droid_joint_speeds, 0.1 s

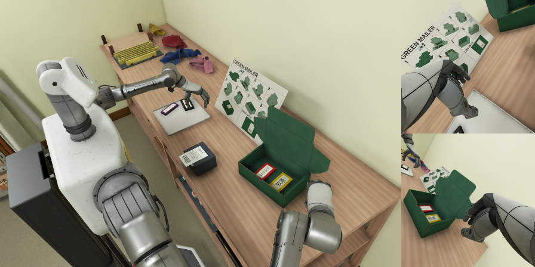R joints 3 71 -10 123 79 -30 -10, 576 -344 211, 36 31 -88, 67 57 47, 16, tips 16 34 134, 25 66 135, 6 67 135, -11 68 131. L joints 13 61 -13 107 68 -62 -6, 592 439 115, 0 0 -100, -85 52 0, 74, tips 11 -6 134, 25 -96 136, 6 -96 135, -12 -97 132. Torso joints 798. Base. Camera 92 -659 1016, 30 67 -68, 85 -51 -13

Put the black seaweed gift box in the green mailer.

[0.00, 0.00, 0.00, 0.00, 0.00, 0.00, 0.00, 0.85, 0.000, 0.000, 0.000, 0.000, 0.000, 0.000, 0.000, 0.000, 0.000, 0.000, 0.000, 0.000, -0.08, 0.08, 0.15, -0.43, 0.04, 0.13, -0.04, 0.28, 0.000, 0.000, 0.000, 0.000, 0.000, 0.000, 0.000, 0.000, 0.000, 0.000, 0.000, 0.000, 0.000, 0.000, 0.000, 0.00]
